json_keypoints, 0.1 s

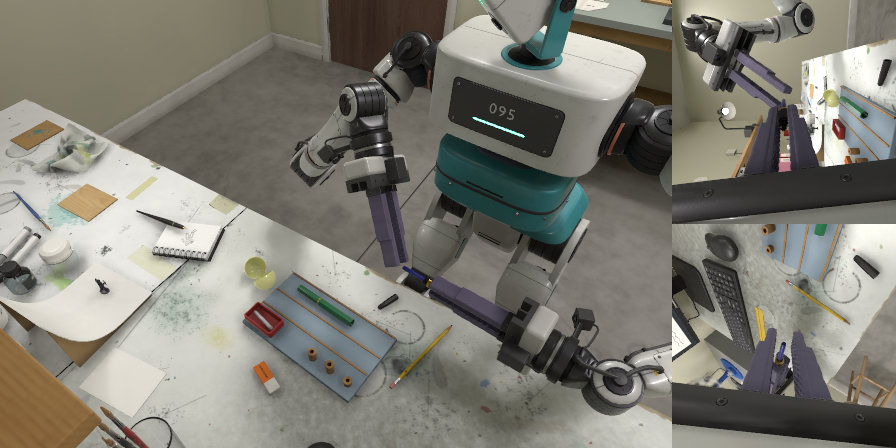R 445 -13 190, 41 58 -71, -87 0 -50, 20. L 450 73 182, 0 -100 -1, -12 1 -99, 11. Base. Camera 874 245 790, -51 -46 -72, -64 77 -4
{"right": {"points": [396.1, -81.9, 275.1, 462.3, -12.7, 200.1, 427.9, -12.7, 180.2]}, "left": {"points": [450.1, 193.4, 182.4, 448.4, 73.5, 166.5, 452.1, 73.3, 197.0]}, "base": [0.0, 0.0, 0.000]}

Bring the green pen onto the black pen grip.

{"right": {"points": [393.5, -123.6, 278.3, 460.3, -50.9, 206.9, 424.9, -54.2, 183.1]}, "left": {"points": [450.1, 193.3, 182.3, 449.1, 73.4, 171.6, 451.5, 73.2, 191.6]}}
